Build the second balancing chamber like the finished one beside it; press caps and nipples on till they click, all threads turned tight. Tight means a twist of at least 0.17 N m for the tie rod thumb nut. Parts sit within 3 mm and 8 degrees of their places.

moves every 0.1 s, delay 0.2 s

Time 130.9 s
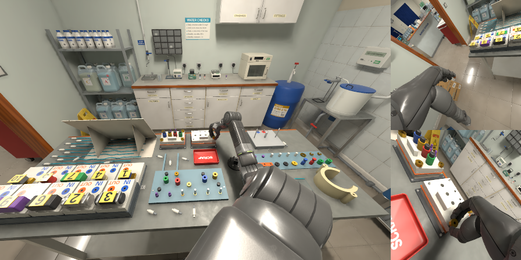C538 R531642414500600499454501589015t514531624i523560625m506561624r490540560l479539555e556619322 L361540177500600500574500433096t515512623i521394624m504394625r487393622l472396602e416545121 E452538

R499499501500560499500
R499499501500560500500t504513496i499494498r500501498l500501498
R499499501501560499500
R499499501500559499500
R499499501500560499500
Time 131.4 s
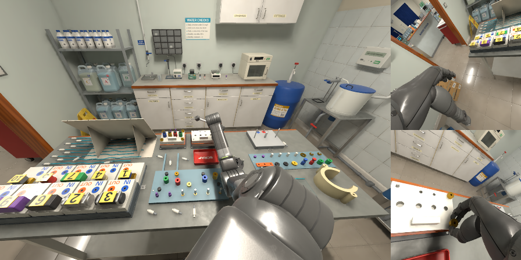C538 R531642414499600499554501584014t514531624i523561625m506561624r490541557l478541552e536623323 L361540177500600500574500433096t515512623i521394624m504394625r487393622l472396602e416545121 E452538

R500499501500557499500
R500498501500551499500t505513497i499493498r499501500l500501500
R500498501500546499500
R500499501501532499500
R500499501501515499500
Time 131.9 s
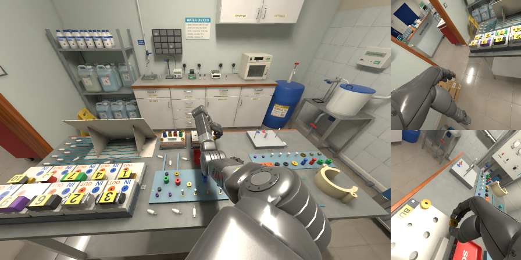C538 R531642414499600499600501500014t515532624i524561625m506561624r490542556l478541551e517607337 L361540177500600500574500433096t515512623i521394624m504394625r487393622l472396602e416545121 E452538

hold
R500499501
hold
R500499501500498500500t502507498i499495499m500496499
R500499501500492500500t500501500i500499500m500499500
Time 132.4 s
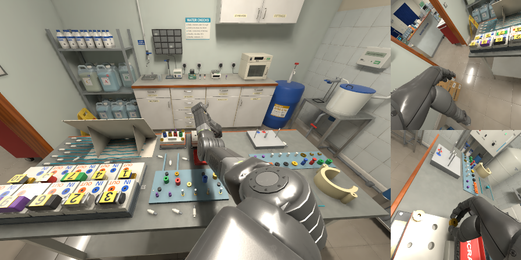C538 R531642414500600500596500472014t516532624i524562625m506561624r490543556l478542551e515598343 L361540177500600500574500433096t515512623i521394624m504394625r487393622l472396602e416545121 E452538

R500500501501481500500t500499500i500501500m500501500
R500500501501465500500t500498500i500501500m500502500
R500500501501453500500t500498500i500502500m500502500
R500500501501447500500t500498500i500502500m500502500
R501500501501445500500t500498500e537535470
